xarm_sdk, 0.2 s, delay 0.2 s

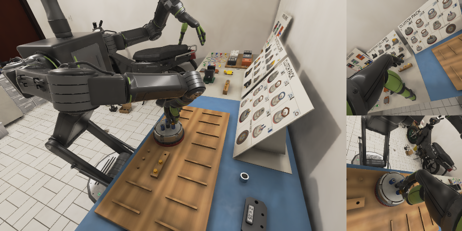R 480 -90 102, 1 -1 -100, -74 67 -1, 0, tips 7 41 122, 24 55 124, 6 56 125, -10 43 56, -22 42 50. L 496 292 317, 0 0 -100, -100 0 0, 96, tips 15 12 123, 21 -106 124, 4 -106 125, -13 -107 122, -28 -104 102. Base. Camera 624 -566 505, -23 77 -60, 97 24 -7
right.set_servo_cartesian([479.6, -90.0, 102.3, -179.3, 0.0, -132.3])
right.set_gripper_position(0)
right.move_thumb(6.9, 40.7, 121.8)
right.move_index(23.9, 54.7, 124.1)
right.move_middle(5.7, 55.9, 124.6)
right.move_ring(-10.5, 43.3, 55.7)
right.move_little(-22.0, 41.8, 50.5)
left.set_servo_cartesian([495.7, 292.4, 316.8, 179.9, -0.1, -90.0])
left.set_gripper_position(850)
left.move_thumb(15.1, 12.0, 123.1)
left.move_index(21.1, -105.7, 124.2)
left.move_middle(4.0, -106.2, 125.3)
left.move_ring(-12.5, -106.9, 121.5)
left.move_little(-28.1, -104.4, 102.2)
base.move(0.0, 0.0, 0.0)

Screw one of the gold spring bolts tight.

right.set_servo_cartesian([477.3, -92.8, 102.2, -179.9, 0.6, -180.8])
right.move_thumb(17.1, 56.8, 116.2)
right.move_index(21.9, 47.7, 121.1)
right.move_middle(5.7, 46.9, 120.6)
right.move_ring(-10.7, 43.6, 55.5)
right.move_little(-21.6, 41.7, 50.4)
left.set_servo_cartesian([494.8, 292.4, 317.2, 179.9, 0.0, -90.0])
